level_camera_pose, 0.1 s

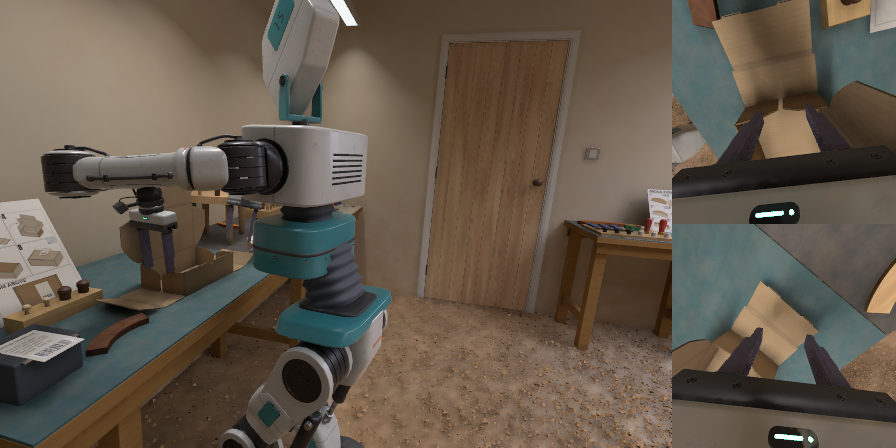R -359 338 1337, -14 98 -17, 96 18 21, 70. L -499 350 996, 3 99 10, -93 -1 36, 71. Base. Camera 434, 1 20 98, 100 -5 0
R410585584486598483596518521070 L375588499503599510407499536071 B500500500

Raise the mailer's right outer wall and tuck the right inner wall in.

R414590594490598485598507484070 L377591498504600509407500537072
